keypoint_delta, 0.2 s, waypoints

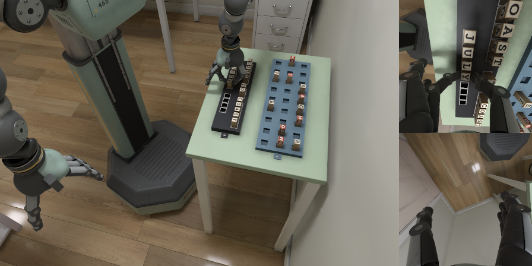R -326 571 264, 0 100 0, 60 0 80, 126, tips 0 -75 145, 23 74 147, 0 74 147, -23 74 147. L 57 764 785, 0 100 -1, 96 0 -27, 13, tips 0 16 144, 23 -78 145, 0 -14 146, -23 -77 145. Base. Camera 803, -6 81 59, 100 7 0

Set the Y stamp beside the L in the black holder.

R500500500500500500500500500 L500501500489499503513499496t500496499i500500500m500506498r500500500 B500500500
